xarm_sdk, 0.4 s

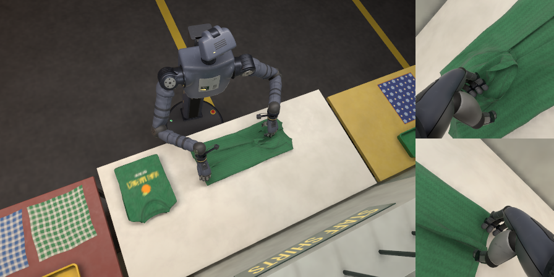R 554 -117 31, -3 -1 -100, 99 11 -3, 45, tips 15 16 125, 21 77 126, 4 76 126, -13 76 122, -28 79 109. L 380 344 37, -24 -3 -97, -96 -11 25, 45, tips 15 -17 125, 21 -76 125, 4 -77 125, -12 -76 121, -27 -78 110. Base. Camera 865 -364 1584, -31 19 -93, 27 96 11
right.set_servo_cartesian([554.1, -117.2, 30.5, -178.0, 0.2, 96.6])
right.set_gripper_position(402)
right.move_thumb(15.0, 16.4, 124.6)
right.move_index(20.6, 77.1, 125.8)
right.move_middle(4.4, 76.4, 125.6)
right.move_ring(-12.6, 75.7, 121.9)
right.move_little(-27.8, 78.9, 109.2)
left.set_servo_cartesian([379.7, 344.1, 37.1, 165.8, -0.2, -83.5])
left.set_gripper_position(396)
left.move_thumb(15.3, -17.0, 124.6)
left.move_index(21.3, -76.5, 125.3)
left.move_middle(4.0, -76.9, 124.9)
left.move_ring(-12.1, -76.4, 121.3)
left.move_little(-27.4, -77.6, 109.7)
base.move(0.0, 0.0, 0.0)

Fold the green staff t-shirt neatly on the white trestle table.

right.set_servo_cartesian([554.2, -117.0, 38.3, -178.0, 0.2, 96.6])
right.set_gripper_position(388)
right.move_thumb(14.9, 17.0, 124.6)
right.move_index(20.5, 76.8, 125.8)
right.move_middle(4.4, 76.2, 125.6)
right.move_ring(-12.5, 76.5, 122.0)
right.move_little(-27.8, 79.2, 109.1)
left.set_servo_cartesian([378.5, 343.7, 44.9, 165.8, -0.2, -83.5])
left.set_gripper_position(389)
left.move_thumb(15.1, -16.7, 124.6)
left.move_index(21.3, -76.5, 125.6)
left.move_middle(4.1, -76.4, 124.9)
left.move_ring(-12.0, -77.1, 121.2)
left.move_little(-27.3, -78.2, 109.6)
base.move(0.1, 0.0, 0.0)
